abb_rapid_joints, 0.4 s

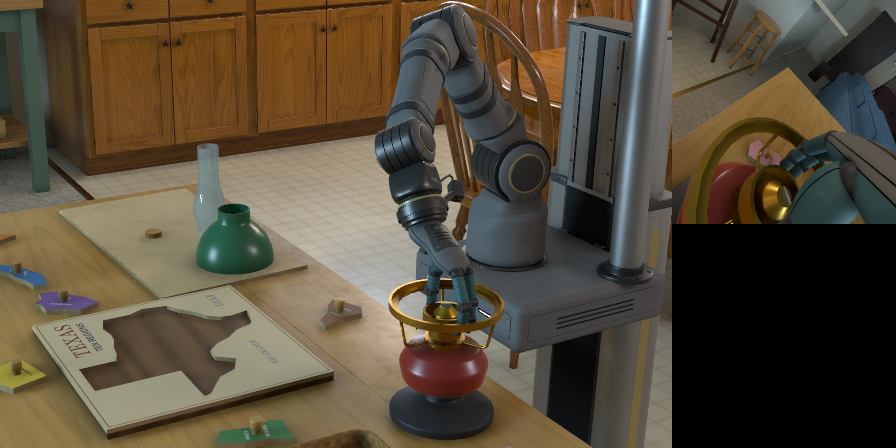R joints 8 29 52 95 7 43 -56, 408 328 145, 1 -2 -100, 5 100 -2, 65, tips 13 0 104, 17 78 105, 3 78 106. Torso joints 482. Base. Camera 1151 1360 720, -46 -82 -34, -87 49 1
MoveAbsJ [8.4,29.1,52.2,94.6,6.6,42.6,-55.9], vmax, fine, tool0;
g_MoveTo 64.8;
Set_thumb [12.7,0.4,104.4];
Set_index [17.5,77.7,105.1];
Set_middle [3.3,78.0,105.6];
Set_torso [481.6];
Set_base [0.0,0.0,0.0];

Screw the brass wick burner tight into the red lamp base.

MoveAbsJ [-3.5,53.7,56.1,60.7,-5.3,84.0,-92.0], vmax, fine, tool0;
Set_thumb [12.8,-0.2,104.4];
Set_index [18.0,78.1,105.1];
Set_middle [3.6,78.5,105.6];
